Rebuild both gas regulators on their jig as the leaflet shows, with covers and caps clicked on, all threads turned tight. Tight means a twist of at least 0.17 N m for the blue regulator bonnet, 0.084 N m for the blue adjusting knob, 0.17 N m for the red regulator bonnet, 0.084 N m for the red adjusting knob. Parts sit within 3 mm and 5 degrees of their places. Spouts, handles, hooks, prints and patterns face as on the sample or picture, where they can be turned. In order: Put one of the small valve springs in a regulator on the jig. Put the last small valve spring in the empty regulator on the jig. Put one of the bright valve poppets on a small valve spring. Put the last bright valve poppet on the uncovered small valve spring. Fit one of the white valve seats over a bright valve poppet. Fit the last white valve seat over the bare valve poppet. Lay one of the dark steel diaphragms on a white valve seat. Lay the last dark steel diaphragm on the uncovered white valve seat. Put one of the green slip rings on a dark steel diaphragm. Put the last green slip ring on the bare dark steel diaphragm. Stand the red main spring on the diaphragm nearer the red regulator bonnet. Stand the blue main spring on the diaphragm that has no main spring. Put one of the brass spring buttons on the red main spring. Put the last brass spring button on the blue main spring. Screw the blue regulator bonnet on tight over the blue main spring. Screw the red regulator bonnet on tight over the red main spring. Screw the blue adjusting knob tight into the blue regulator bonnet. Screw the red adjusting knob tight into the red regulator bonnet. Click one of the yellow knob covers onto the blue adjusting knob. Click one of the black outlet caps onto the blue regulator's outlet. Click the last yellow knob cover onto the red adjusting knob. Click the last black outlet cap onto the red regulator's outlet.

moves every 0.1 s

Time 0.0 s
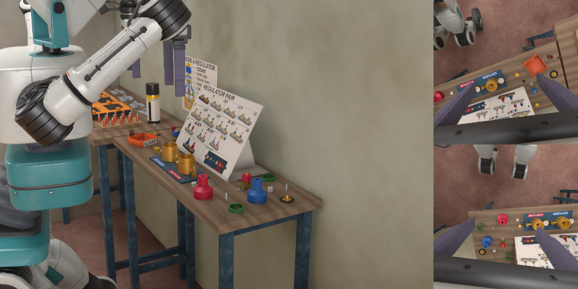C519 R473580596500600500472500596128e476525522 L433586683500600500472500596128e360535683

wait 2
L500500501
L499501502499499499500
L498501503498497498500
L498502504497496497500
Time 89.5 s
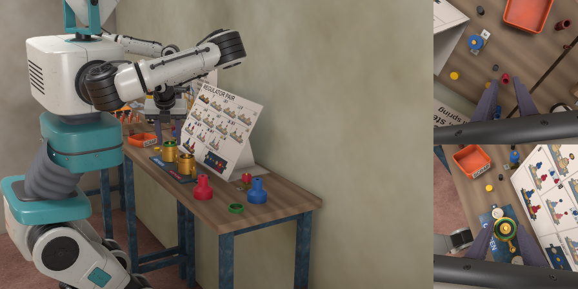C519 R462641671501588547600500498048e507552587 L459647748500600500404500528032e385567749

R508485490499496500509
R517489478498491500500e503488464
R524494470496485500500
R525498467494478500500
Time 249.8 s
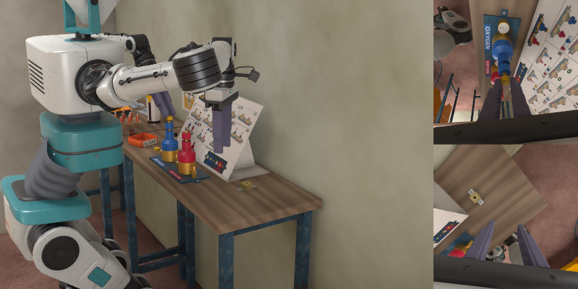C519 R505620593500600500464500407048e492551518 L463618669541581457572500569018e381570750

hold
L499502501
L499504502
L499505502
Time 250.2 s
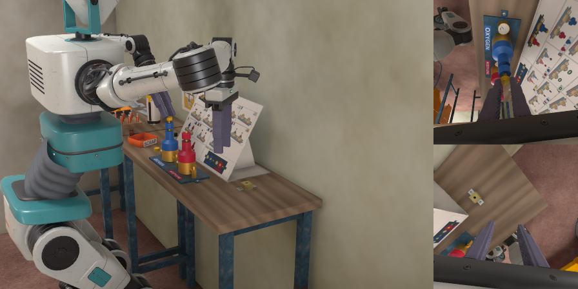C519 R505620593500600500464500407048e492551518 L462619670541581457572500569018e381570750

L500505501
L500507500
L500509500
L499512500
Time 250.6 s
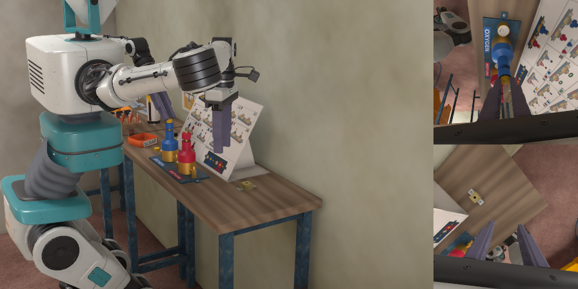C519 R505620593500600500464500407048e492551518 L463621670541580457572500569018e380571750

L499516500
L500517500
L500518500
L500514500
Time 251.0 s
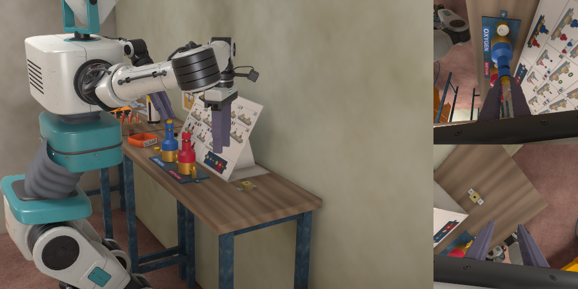C519 R504620593500600501464501407048e492551518 L462621670543579456572499569018e378572750

L499508500
L500504500
L500500499
hold
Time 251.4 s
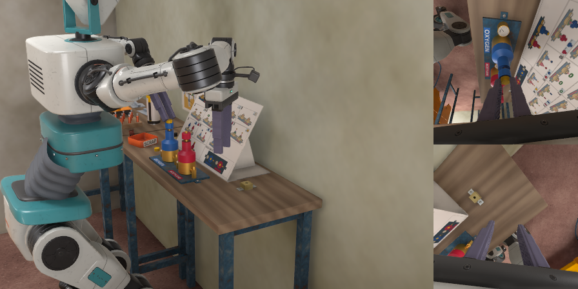C519 R505620593500600500464500407048e492552518 L462621670541580457572500569018e380572750

hold
hold
hold
L500499500
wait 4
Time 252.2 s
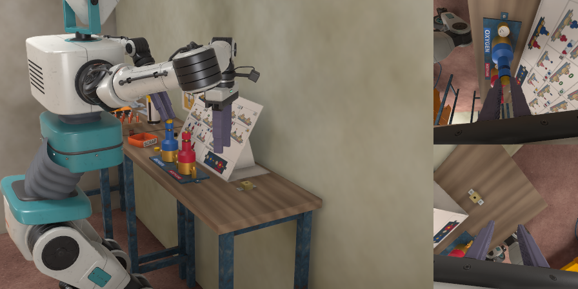C519 R505620593500600500464500407048e492551518 L462621670541581458572500569018e380571750

hold
hold
L500498500
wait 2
L500498500500500500510
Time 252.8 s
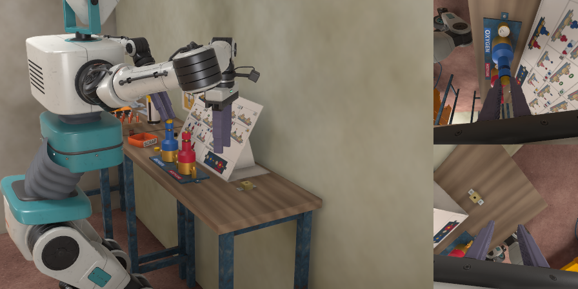C519 R505620593500600500464500407048e492551518 L462621670540581458572500569018e380571750

L500498500500500500508
hold
hold
hold
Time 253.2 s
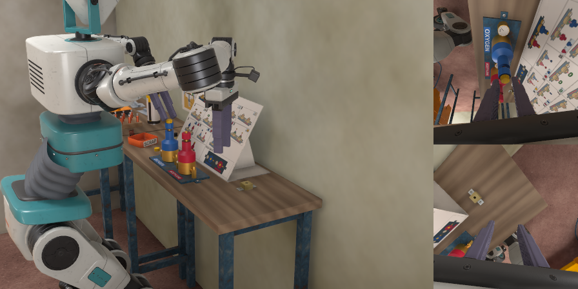C519 R505620593500600500464500407048e492551518 L463620670541581458572500569026e381571750

hold
L499498502
L499492505
L500493517502500501500
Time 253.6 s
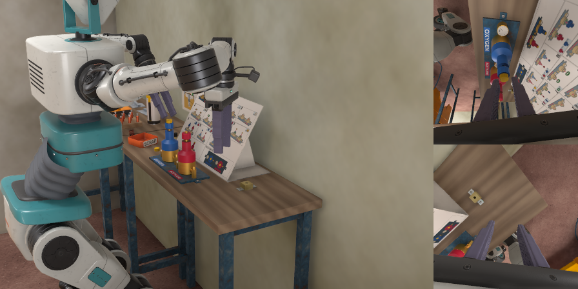C519 R505620593500600500464500407048e492551518 L462618672540581458572500569026e380571750

L501503532505500504500
L500512544507500507500
L499518550509500509500
Re500501500 L499520553510500510500e501497500
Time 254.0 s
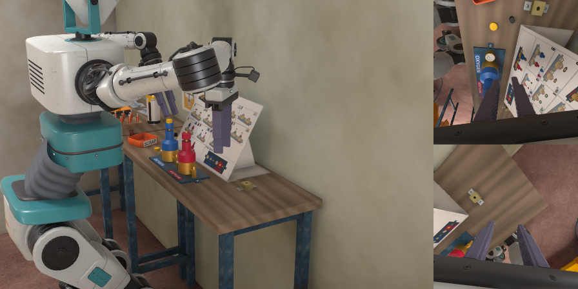C519 R505620593500600500464500407048e492551518 L462624692531589467573500569026e376571750

L500520553511500510500
L500520553511499510500
L499520553511499510500
L499520554511500510500
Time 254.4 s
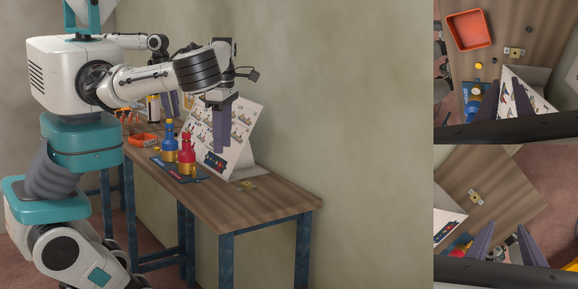C519 R505620593500600500464500407048e492552518 L462633715517597482572501569026e379570750

L499521553511500510500
L499525550511500509500e516500498
L499529546511500509500
L500529535509500507500
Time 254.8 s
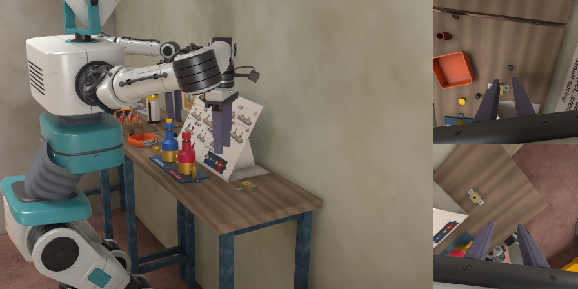C519 R505620593500600500464500407048e492552518 L461644736502600496572501569026e385571749

L500528519505500504500
L500520508503500501500
hold
L501501500
